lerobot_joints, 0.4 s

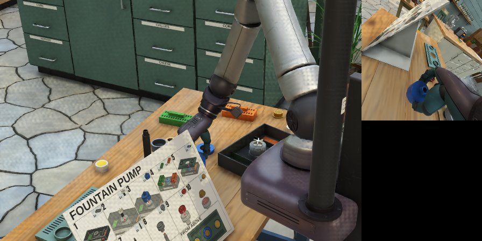R joints 26 46 9 112 53 39 -143, 439 -8 92, 0 0 -100, 24 97 0, 51, tips 15 13 125, 24 79 125, 7 79 125, -9 36 64, -20 37 58. Torso joints 743. Base. Camera -493 985 1017, 61 -61 -50, -73 -68 -4
{"j1.pos": 26.5, "j2.pos": 46.1, "j3.pos": 9.3, "j4.pos": 111.9, "j5.pos": 52.7, "j6.pos": 39.3, "j7.pos": -142.6, "grip.pos": 53, "thumb_x.pos": 15.4, "thumb_y.pos": 12.8, "thumb_z.pos": 124.6, "index_x.pos": 23.6, "index_y.pos": 78.9, "index_z.pos": 125.4, "middle_x.pos": 6.5, "middle_y.pos": 79.0, "middle_z.pos": 125.4, "ring_x.pos": -9.3, "ring_y.pos": 36.3, "ring_z.pos": 63.6, "little_x.pos": -19.9, "little_y.pos": 37.1, "little_z.pos": 57.9, "t1.pos": 743.1, "forward.pos": 0.0, "left.pos": 0.0, "turn_left.pos": 0.0}

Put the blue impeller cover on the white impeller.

{"j1.pos": 29.1, "j2.pos": 44.9, "j3.pos": 3.8, "j4.pos": 103.5, "j5.pos": 33.5, "j6.pos": 57.9, "j7.pos": -146.9, "grip.pos": 38, "thumb_x.pos": 17.7, "thumb_y.pos": 49.2, "thumb_z.pos": 115.1, "index_x.pos": 21.6, "index_y.pos": 59.9, "index_z.pos": 121.6, "middle_x.pos": 6.1, "middle_y.pos": 59.4, "middle_z.pos": 120.0, "ring_x.pos": -9.5, "ring_y.pos": 35.9, "ring_z.pos": 63.4, "little_x.pos": -19.5, "little_y.pos": 37.9, "little_z.pos": 57.5, "t1.pos": 743.1, "forward.pos": 0.0, "left.pos": 0.0, "turn_left.pos": 0.0}
